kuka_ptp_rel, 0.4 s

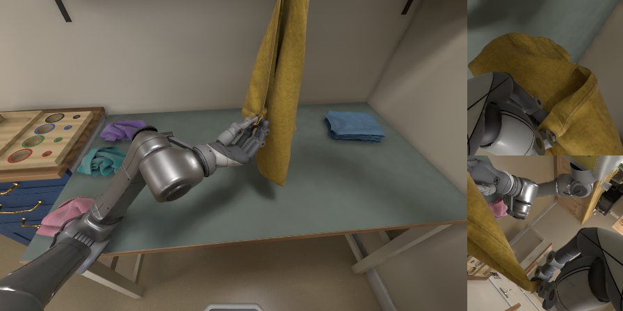R joints 139 82 -123 106 11 53 -1, 540 -106 1359, 62 77 -16, -76 53 -38, 0, tips 21 61 128, 29 66 138, 6 47 130, -11 51 131. L joints 32 25 -25 136 -147 57 21, 511 -53 1078, 56 -65 51, -29 43 86, 0, tips 19 -54 131, 26 -64 137, 7 -58 135, -12 -53 132. Torso joints 646. Base. Head 0 46. Camera 136 -1 1346, 69 0 -72, 0 -100 0

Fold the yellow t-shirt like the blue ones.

R: PTP_REL {A1 2.77, A2 1.45, A3 -1.97, A4 2.17, A5 -1.22, A6 -3.88, A7 7.43}
L: PTP_REL {A1 1.10, A2 -1.68, A3 8.56, A4 2.58, A5 6.54, A6 10.64, A7 11.43}
L: SET_thumb({thumb_x 0.0, thumb_y -0.7, thumb_z -0.9})
L: SET_index({index_x -0.1, index_y 1.2, index_z -0.8})
L: SET_ring({ring_x 0.0, ring_y 0.9, ring_z 0.0})
